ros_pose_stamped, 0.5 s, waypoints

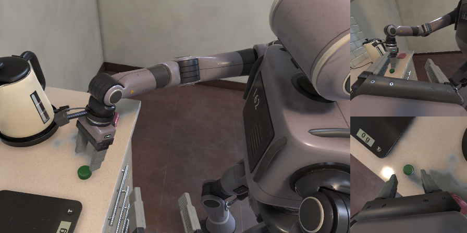R 558 84 66, 23 29 -93, 76 -65 -1, 62. L 347 238 201, 30 -95 -8, -88 -25 -41, 94. Camera 347 452 647, 0 -70 -72, -99 -10 11
right_pose: {position: {x: 0.5579, y: 0.0839, z: 0.0655}, orientation: {x: -0.892, y: -0.409, z: -0.171, w: 0.085}}
right_gripper: {position: 0.0625}
left_pose: {position: {x: 0.3475, y: 0.2382, z: 0.2011}, orientation: {x: 0.489, y: -0.548, z: 0.621, w: 0.276}}
left_gripper: {position: 0.0940}

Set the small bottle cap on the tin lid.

right_pose: {position: {x: 0.5701, y: 0.1013, z: 0.0190}, orientation: {x: -0.892, y: -0.409, z: -0.175, w: 0.084}}
right_gripper: {position: 0.0245}
left_pose: {position: {x: 0.3476, y: 0.2383, z: 0.2010}, orientation: {x: 0.489, y: -0.548, z: 0.621, w: 0.276}}
